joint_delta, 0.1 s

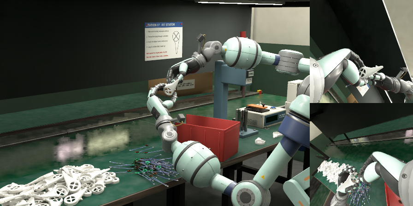R joints 95 -1 -80 60 -86 49 -108, 610 245 282, -32 75 -58, 95 22 -24, 0, tips 15 40 124, 17 53 124, 7 45 63, -10 42 57. L joints 17 22 8 97 137 -32 -18, 597 283 265, 32 -87 38, -75 -48 -46, 33, tips 15 -19 124, 24 -68 126, 5 -67 126, -10 -43 56. Torso joints 278. Camera -509 1371 539, 72 -67 -20, -68 -73 0

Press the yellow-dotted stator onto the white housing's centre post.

R513491476495518485506500t500505498i501496499m500500500r500500500 L501503499502500504504485t502483497i499509498m501508497r500500500 T497
